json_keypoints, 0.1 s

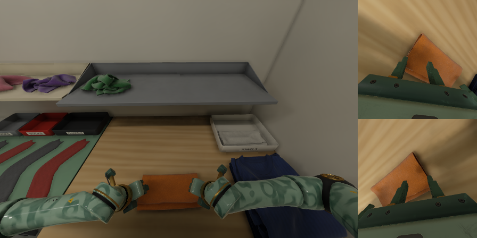R 331 -80 74, 40 16 -90, -29 -91 -29, 50. L 322 158 75, 41 -14 -90, 35 -89 30, 50. Base. Head 0 40. Camera 142 0 610, 76 0 -64, 0 -100 0
{"right": {"points": [282.5, -98.9, 182.4, 340.9, -47.9, 84.3, 320.3, -112.0, 63.9]}, "left": {"points": [272.2, 174.4, 182.6, 334.3, 127.0, 85.0, 309.4, 189.3, 64.2]}, "base": [0.0, 0.0, 0.000], "head": [-0.001, 0.699]}

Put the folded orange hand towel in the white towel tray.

{"right": {"points": [286.9, -102.3, 178.3, 342.0, -45.9, 81.2, 331.4, -112.7, 61.9]}, "left": {"points": [276.0, 178.6, 178.3, 335.7, 125.8, 82.0, 320.1, 191.3, 62.0]}, "base": [0.0, 0.1, 0.000]}
